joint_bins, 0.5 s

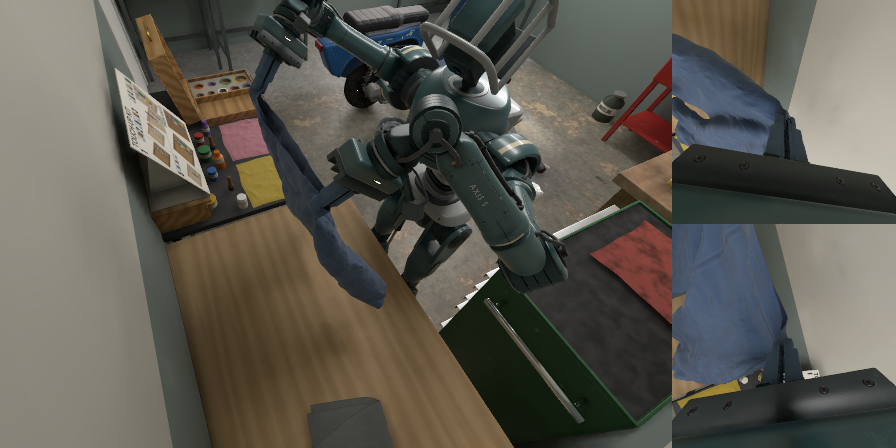R joints 116 35 -73 91 -90 80 -37, 535 -89 1410, 63 37 -68, 74 -1 67, 4. L joints 112 51 -66 90 88 -92 -54, 535 258 1407, 65 -21 -73, 75 -1 66, 3. Torso joints 499. Base. Camera 673 569 1818, -29 -52 -80, -91 40 7

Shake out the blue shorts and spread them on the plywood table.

128 125 128 119 128 128 122 15 129 123 128 118 126 127 123 12 128 128 128 128
